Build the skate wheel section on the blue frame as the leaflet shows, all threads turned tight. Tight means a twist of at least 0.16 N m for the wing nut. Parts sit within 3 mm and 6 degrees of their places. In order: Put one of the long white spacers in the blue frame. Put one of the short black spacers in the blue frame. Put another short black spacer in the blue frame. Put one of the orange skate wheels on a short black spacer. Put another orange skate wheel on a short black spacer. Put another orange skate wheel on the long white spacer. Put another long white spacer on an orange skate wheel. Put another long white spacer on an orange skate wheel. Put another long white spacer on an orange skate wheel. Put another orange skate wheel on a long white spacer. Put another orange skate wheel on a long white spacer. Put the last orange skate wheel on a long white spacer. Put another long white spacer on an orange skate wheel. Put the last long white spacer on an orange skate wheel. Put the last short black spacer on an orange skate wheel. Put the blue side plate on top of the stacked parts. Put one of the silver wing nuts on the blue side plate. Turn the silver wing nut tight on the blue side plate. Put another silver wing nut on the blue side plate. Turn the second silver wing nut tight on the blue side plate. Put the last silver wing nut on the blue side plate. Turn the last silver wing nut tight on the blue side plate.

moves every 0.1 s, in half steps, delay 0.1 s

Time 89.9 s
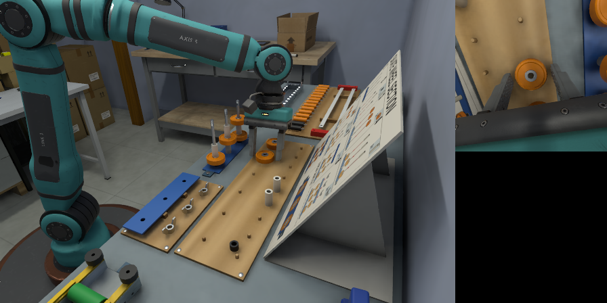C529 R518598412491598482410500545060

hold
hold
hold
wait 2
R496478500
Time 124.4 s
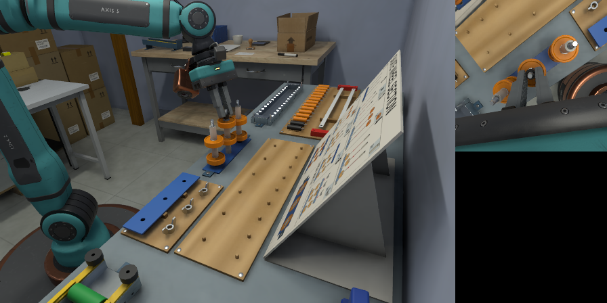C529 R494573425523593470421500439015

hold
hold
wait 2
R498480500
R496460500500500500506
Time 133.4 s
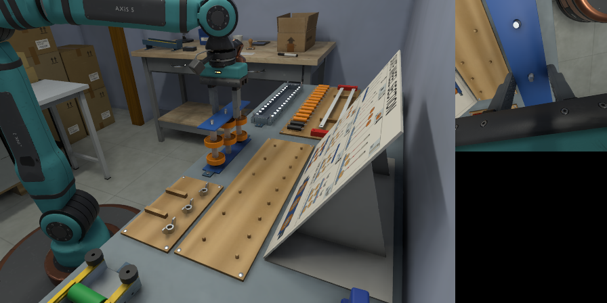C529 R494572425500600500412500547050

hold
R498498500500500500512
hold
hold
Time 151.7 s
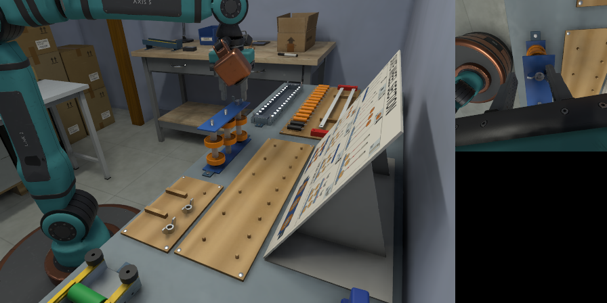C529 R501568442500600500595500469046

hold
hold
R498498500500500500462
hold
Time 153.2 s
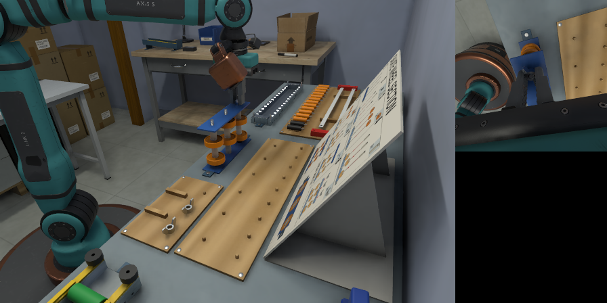C529 R502570440500600500584500445014

R496496500500576500500
R496496500500556500500
hold
hold
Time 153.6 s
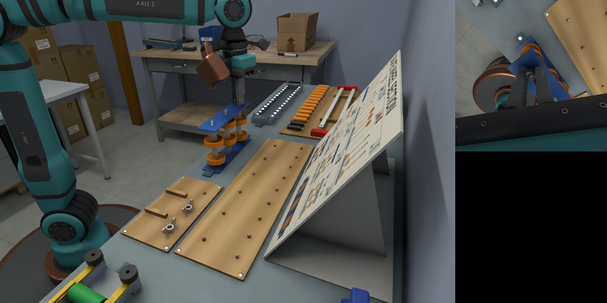C529 R502570440500600500558500418014

hold
hold
R496496500500502500520
hold
hold
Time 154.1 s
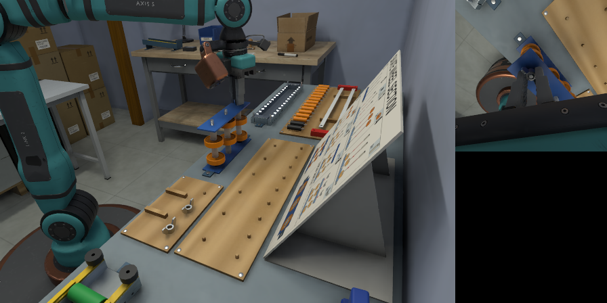C529 R502570440500600500556500417020

hold
hold
hold
R497478494
R493460485
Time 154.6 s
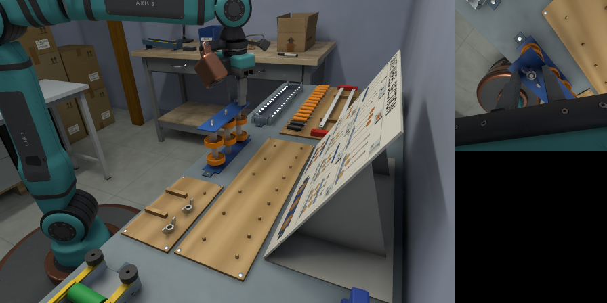C529 R502570440500600500555500417034

R480448454500498500500
R467450421500496500500
R453464388500494500500
R449482371500494500500
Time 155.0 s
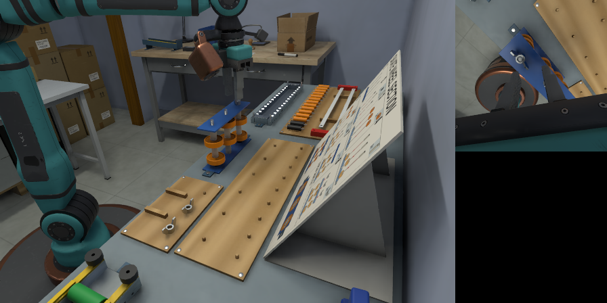C529 R499562433500600500556500417034

R445500365500494500500
R443512363498494500500
R443524363498494500500
R445534365498492500500
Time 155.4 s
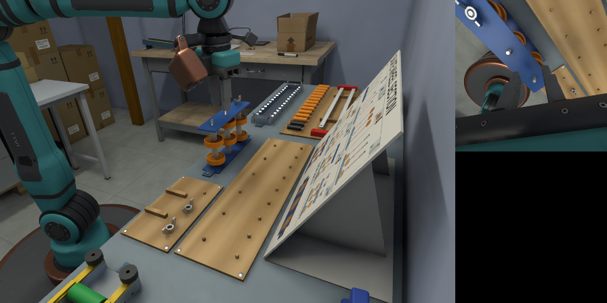C529 R491562411500600501559500419034

R447544369498492500500
R449556371
R448564375498494500500
R450570377498494500500
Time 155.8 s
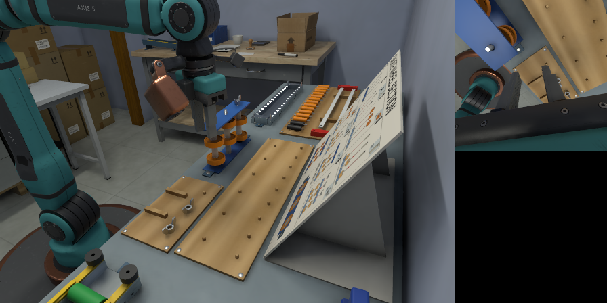C529 R482570390500600501562500422034

R452572382498494500500
R455572390498494502500
R465566413
R475558442
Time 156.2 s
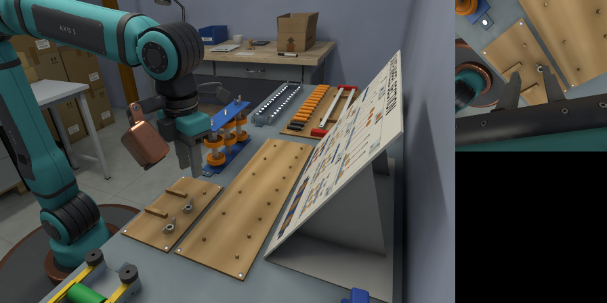C529 R475581371500600501565501424034

R487538469
R493520487
hold
hold
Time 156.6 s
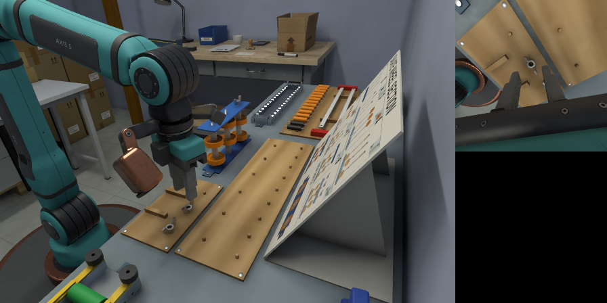C529 R473588365500600500565500424034

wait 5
R500498502
hold
hold
R498516502500502498496
R498536504500506498500
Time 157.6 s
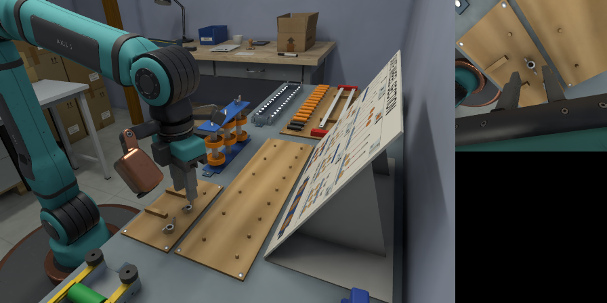C529 R473588366500600500565500424032

R498552504
R500554502
R498542502500502500500
R498526500
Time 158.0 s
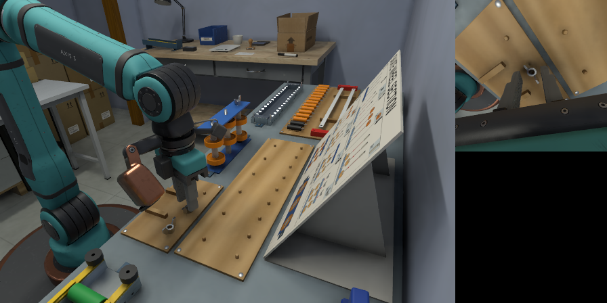C529 R473596366500600500563500423030

hold
hold
hold
R500498502500500500477
hold
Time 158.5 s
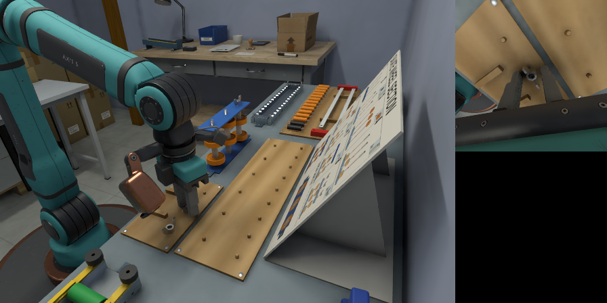C529 R473598366500600500563500422030

hold
hold
R498498500
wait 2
R498482502
R500464504
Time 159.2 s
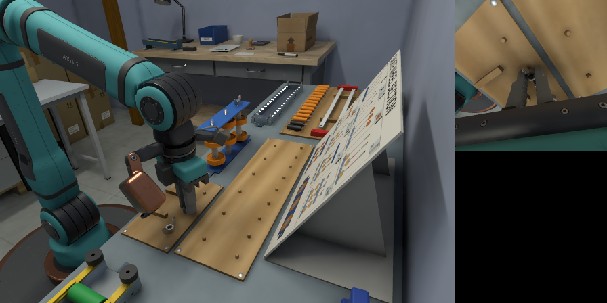C529 R473598366500600500563500422014

R504436518
R511416537
R521406562
R525404578
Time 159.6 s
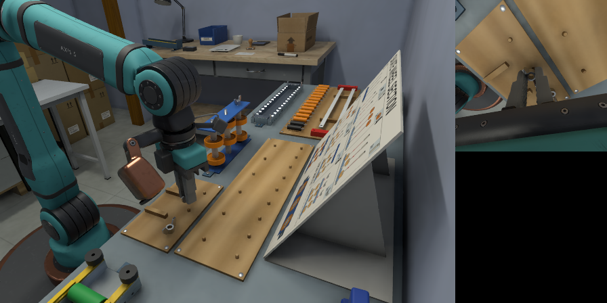C529 R474591368500600500563500422014

R530406591500500500500
R532410595
R534414599
R535422603
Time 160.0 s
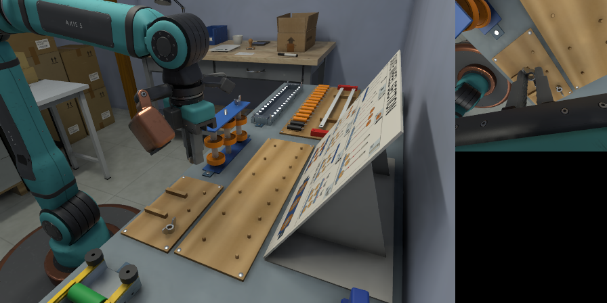C529 R478577379500600499563500422014

R537432610
R538444616
R540460622
R542476624
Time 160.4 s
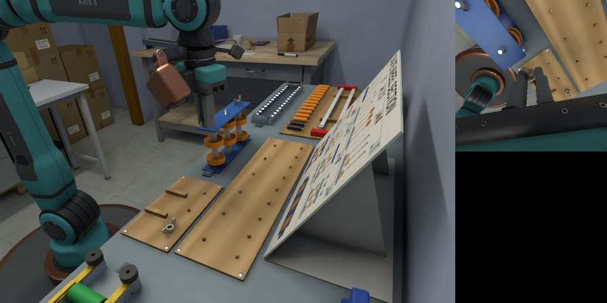C529 R485564398500600499563499422014

R542492620
R539504612
R529518587
R519526560
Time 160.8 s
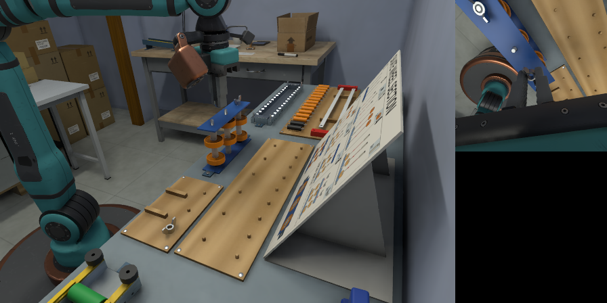C529 R492561418500600499563499422014

R507524531
R503514512
hold
hold
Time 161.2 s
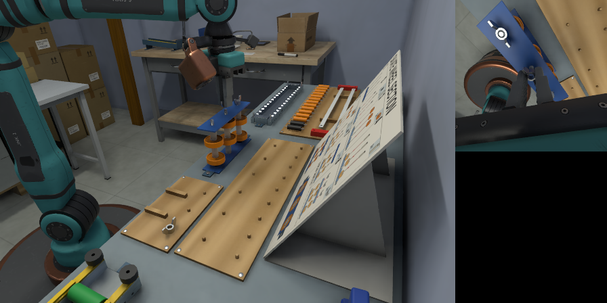C529 R494565425500600500563500422014

R498498500
hold
R498500500
R496502500
R496506498
R496508498
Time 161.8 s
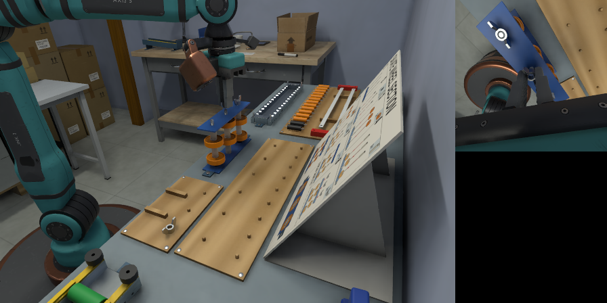C529 R494566425500600500563500422014

R498512500
R498512500
R498512500
R498508500
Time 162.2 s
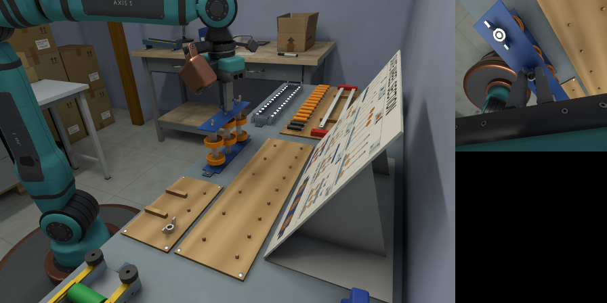C529 R494568425500600500563500422014

hold
hold
R498498500
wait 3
R498498500500500500532
hold
hold
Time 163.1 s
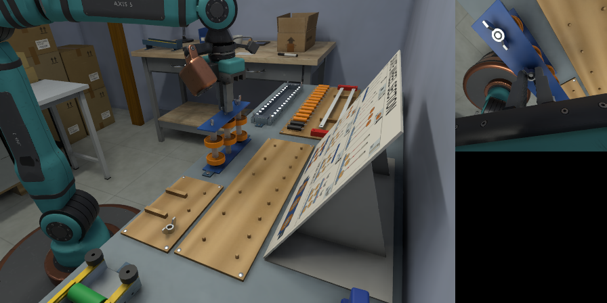C529 R494569425500600500563500422014

hold
R496496502
R491490507
R483484513500498500500
